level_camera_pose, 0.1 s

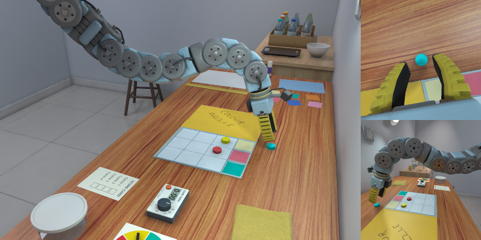R 290 499 873, 31 94 -13, -38 0 -92, 45. Camera 549, 0 45 89, 100 1 0
R573625468531594487462500408045

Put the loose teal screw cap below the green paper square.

R575625468531594487462500408045
